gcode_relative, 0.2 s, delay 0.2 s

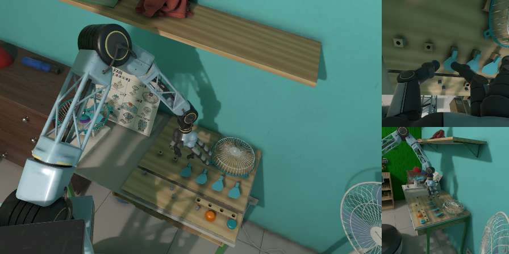R 481 -505 110, -5 -9 -99, -43 -90 10, 25, tips 0 -25 176, 30 124 157, 0 23 178, -30 124 157. Camera -314 -244 1151, 67 -22 -71, -18 -97 14

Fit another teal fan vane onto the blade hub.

G91 G1 X-4.2 Y-8.3 Z-9.8 A0.2 B0.2 C-1.9 S25.9
